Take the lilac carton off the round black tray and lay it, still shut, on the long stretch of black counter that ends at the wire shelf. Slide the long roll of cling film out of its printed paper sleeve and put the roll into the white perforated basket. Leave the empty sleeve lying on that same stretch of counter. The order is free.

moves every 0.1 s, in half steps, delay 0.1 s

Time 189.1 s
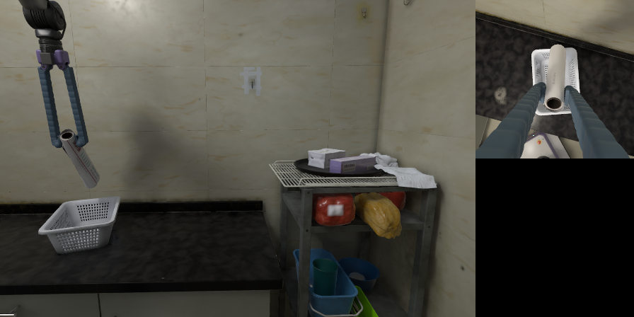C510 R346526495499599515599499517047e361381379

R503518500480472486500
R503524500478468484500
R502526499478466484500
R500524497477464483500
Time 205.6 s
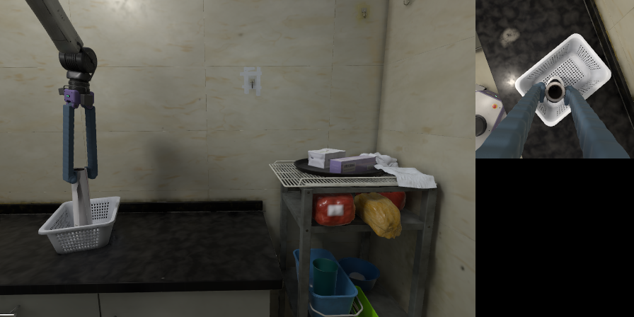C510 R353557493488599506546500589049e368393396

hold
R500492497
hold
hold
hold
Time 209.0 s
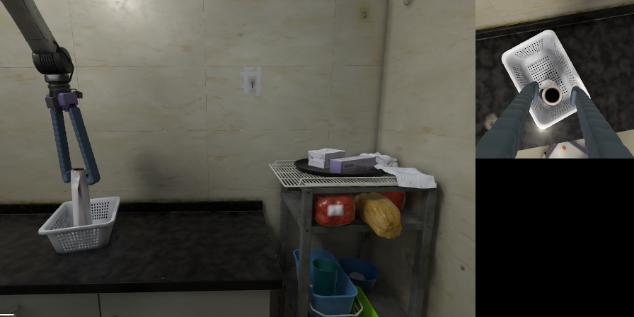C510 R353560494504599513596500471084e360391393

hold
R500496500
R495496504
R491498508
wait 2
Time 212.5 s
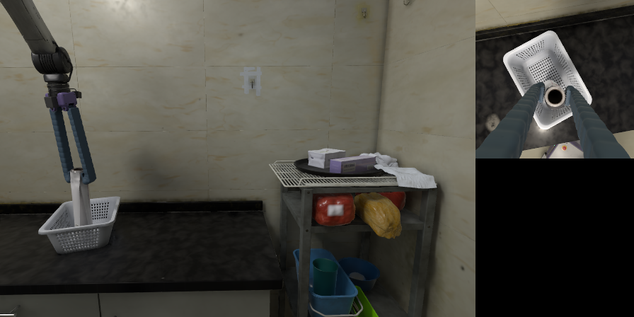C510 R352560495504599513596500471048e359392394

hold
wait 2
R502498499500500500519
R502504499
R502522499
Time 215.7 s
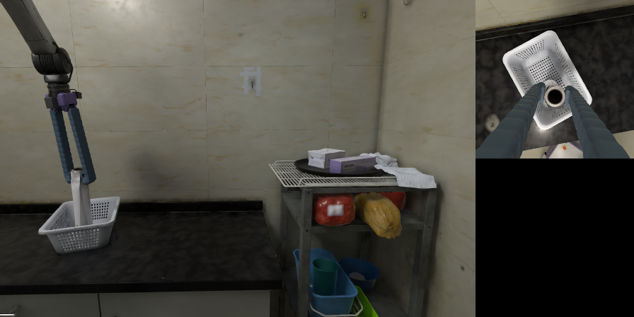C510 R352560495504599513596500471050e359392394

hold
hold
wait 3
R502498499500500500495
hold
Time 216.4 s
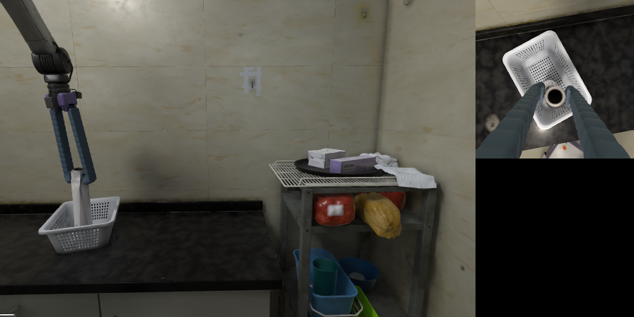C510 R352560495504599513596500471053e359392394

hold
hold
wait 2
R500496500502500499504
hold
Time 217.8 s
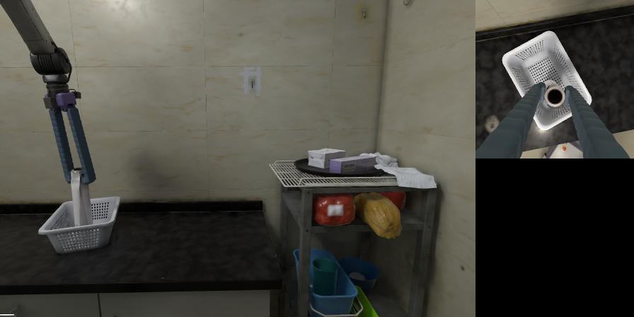C510 R352560495505599514596499471049e358392394

hold
hold
R502496499500500500504
hold
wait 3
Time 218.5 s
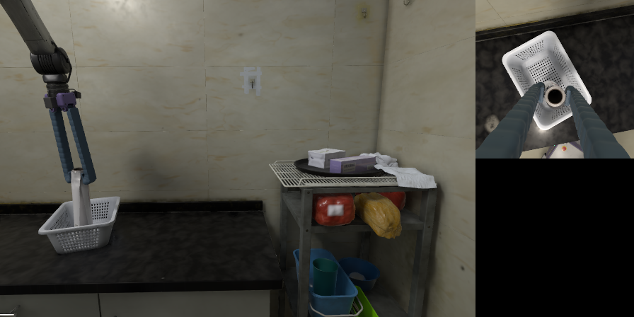C510 R352560495505599514596499471053e358392394

hold
R502498499501500502495
hold
hold
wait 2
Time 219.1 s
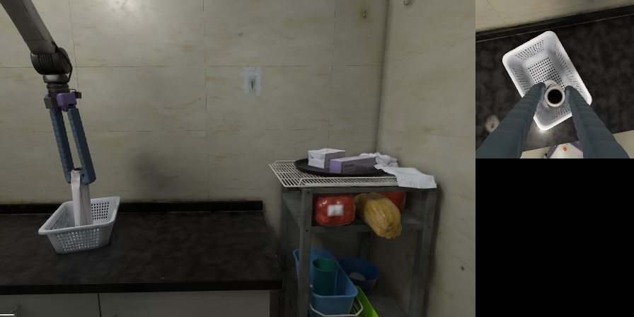C510 R352560495504599514596500471049e359391393

hold
R499496498500500500504
hold
R502496499
hold
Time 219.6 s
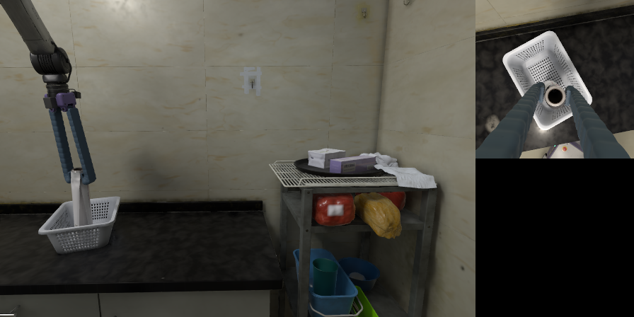C510 R352560495504599514596500471053e358391393

hold
hold
R502498499500500500496
hold
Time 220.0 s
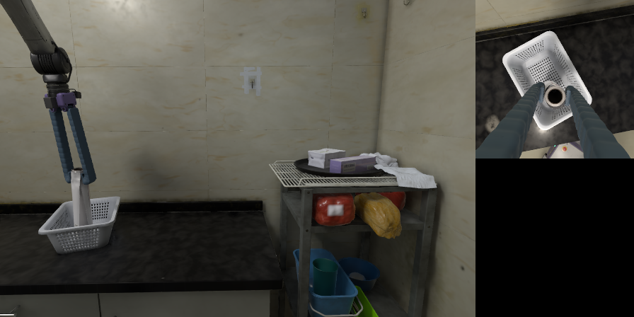C510 R352560495504599514596500471053e359391393

hold
hold
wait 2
R500490500498498501500
R500482500
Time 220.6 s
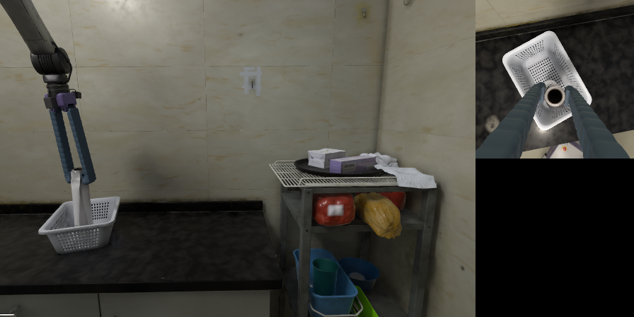C510 R352560495504599514596500471049e359391393

R502476499
R500470497
R502468499
R502472499
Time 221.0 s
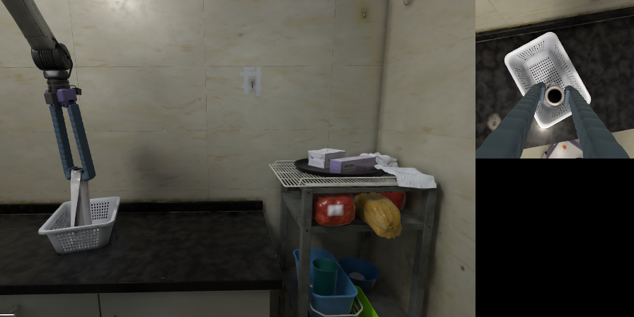C510 R352556495504599513596500471049e359390392

R502482499
hold
hold
hold
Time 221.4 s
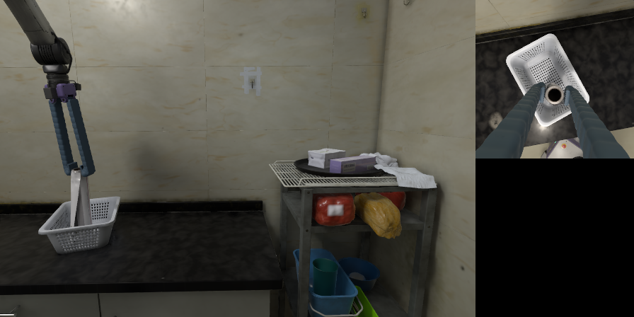C510 R352553495504599513596500472049e359389391

hold
hold
R502498499500500500535
hold
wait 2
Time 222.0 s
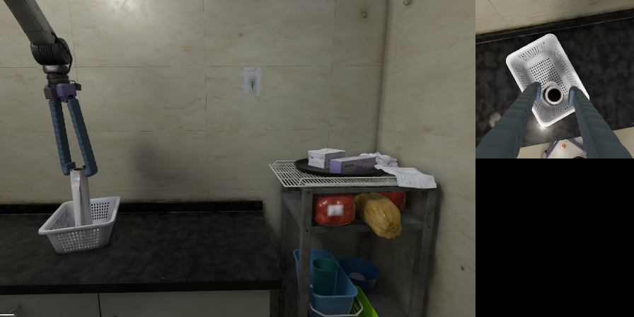C510 R352553495504599513596500471083e359389391

R500504497
R499524493498500501500
R498548491497500500500
R498570494
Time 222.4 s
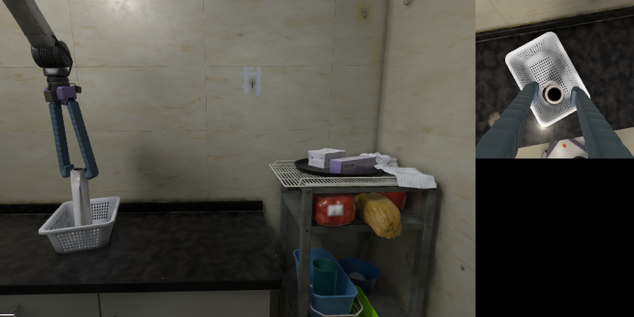C510 R352556494503599512596500471084e359390392

R499584496
R502588499
R503582500
R502572499
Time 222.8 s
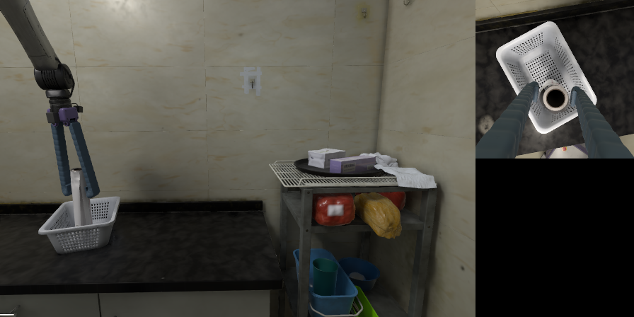C510 R351575494504599511596499472084e358397400

R500558497
R502542499
R500526497
hold
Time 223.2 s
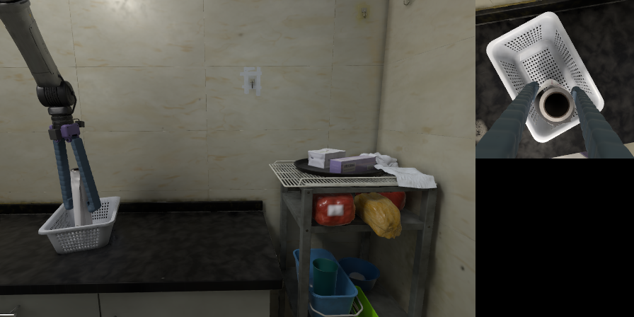C510 R351587494504599511596500471084e357404406

R502498499
hold
hold
R500496500500500500465
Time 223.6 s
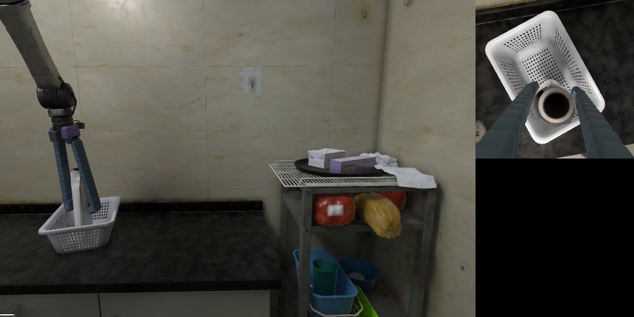C510 R351588494504599512596500472084e357405407

hold
hold
hold
hold
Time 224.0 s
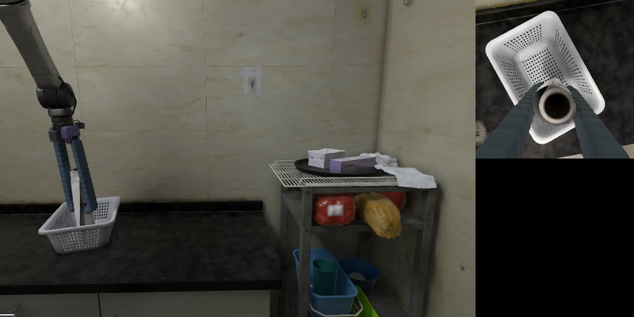C510 R351588494504599512596500472049e357405407

R502498499
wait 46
R502496499500500500504
hold
hold
hold
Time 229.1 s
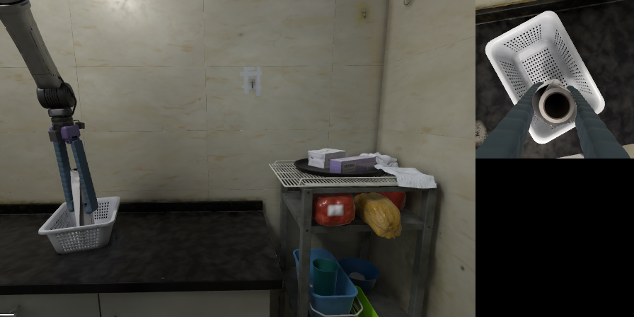C510 R351588494504599512596500472053e357405407

hold
hold
R499498498500500500495
hold
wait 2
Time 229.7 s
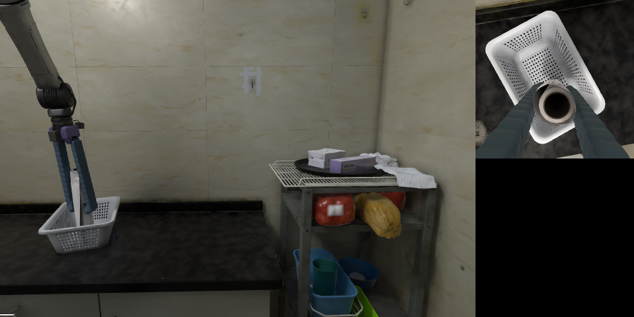C510 R351588494504599512596499471049e357405407

hold
hold
R503498500506500500500
R503498500511500498500
R503496497513500497500
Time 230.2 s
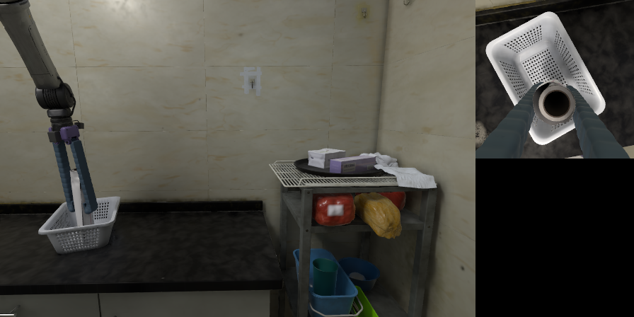C510 R351588494504599514596500471049e357404407

R502496499510500496500
R500492500509500498500
R500488500509500498500
R502484499
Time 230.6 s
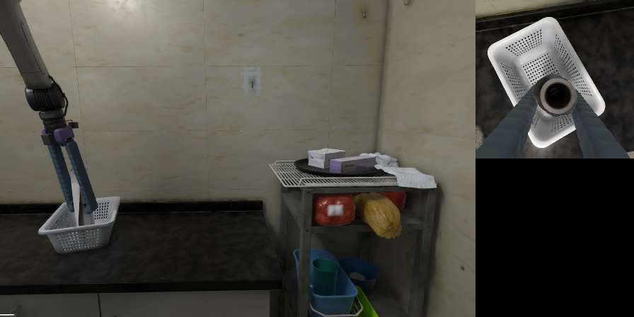C510 R351587494506597523596501472049e355400402

R502480499
R500480500
R499480498
R500486497
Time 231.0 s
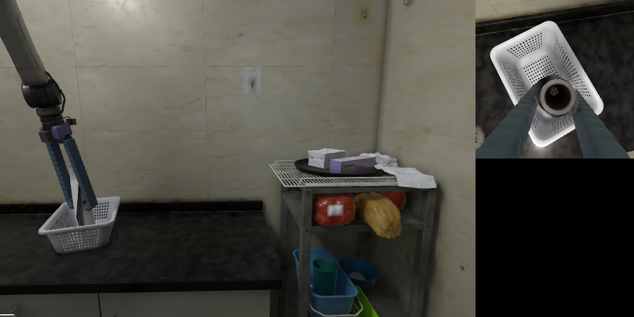C510 R351584494507597523596500472049e355399401

hold
hold
R502504499497502500500
R502510499494502502500
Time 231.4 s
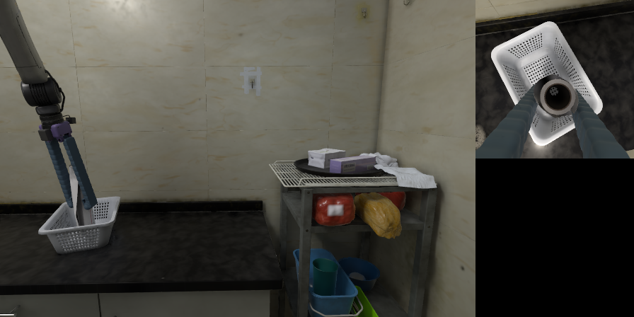C510 R351584494507597523596500471049e355398400

R500514500494500502500
R502512499
hold
R502498499
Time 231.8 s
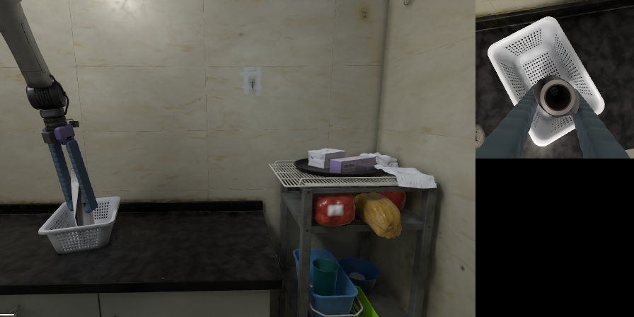C510 R351587494506598520596500471049e355401403

hold
hold
R500498500500500500540
R500498500500500500540
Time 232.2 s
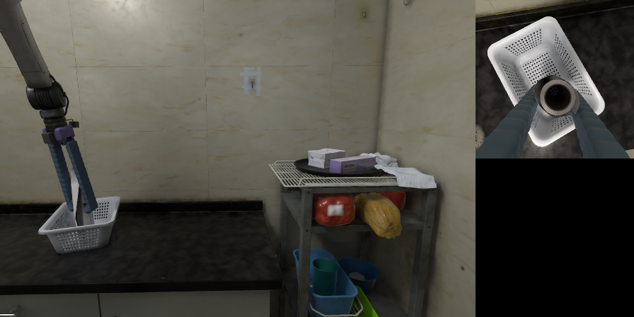C510 R351587494506598520596500471049e355401403

R502498499500500500540
R500496497500500500540
R497488487501498502526
R492478478505496503500
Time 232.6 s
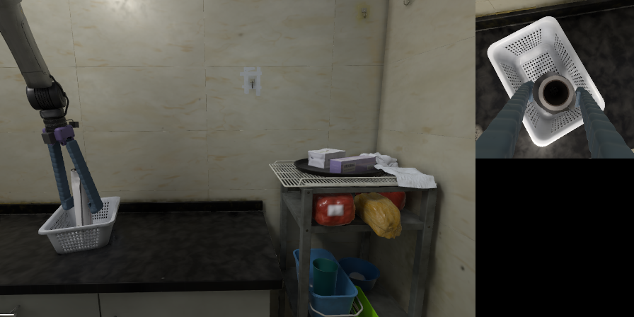C510 R351587493506598520596500471116e355401403

R493468477508496506500
R496464483509498508500
R501460492511498506500
R503456497515496505500
